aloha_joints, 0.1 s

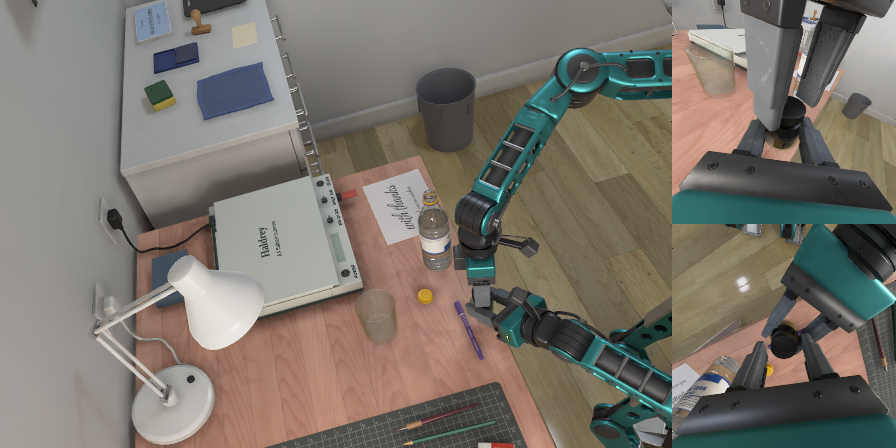R joints 98 -16 -119 62 -66 67 -129, 441 130 861, 0 0 -100, -34 94 0, 49. L joints -18 11 -9 120 -152 31 -22, 440 130 818, 86 -40 -32, -42 -91 0, 44. Torso joints 175. Camera 194 882 1919, 40 -57 -72, -90 -40 -19
[-0.316, 0.192, -0.165, 2.096, -2.651, 0.540, -0.377, 0.47, 1.718, -0.282, -2.076, 1.080, -1.160, 1.172, -2.249, 0.52, 0.175]

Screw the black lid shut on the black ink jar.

[-0.316, 0.192, -0.165, 2.097, -2.651, 0.539, -0.377, 0.37, 1.714, -0.282, -2.079, 1.081, -1.163, 1.167, -2.247, 0.52, 0.175]
